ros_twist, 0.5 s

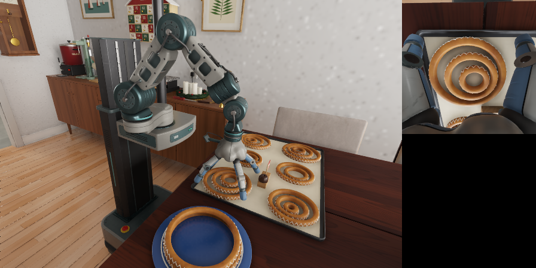R 462 -78 28, 0 0 -100, 67 75 0, 160, tips 0 -117 142, 118 0 142, 0 118 142, -117 0 142. Base. Camera 684 -660 478, -46 78 -41, 85 52 4

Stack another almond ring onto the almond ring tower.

twist: {linear: {x: 0.001, y: -0.005, z: -0.010}, angular: {x: 0.00, y: 0.00, z: 0.00}}
gripper: {position: 0.160}
thumb: {thumb_x: 0.000, thumb_y: 0.028, thumb_z: 0.019}
index: {index_x: -0.024, index_y: 0.000, index_z: 0.016}
middle: {middle_x: 0.000, middle_y: -0.024, middle_z: 0.017}
ring: {ring_x: 0.027, ring_y: 0.000, ring_z: 0.019}
cmd_vel: {linear: {x: 0.000, y: 0.000}, angular: {z: 0.000}}
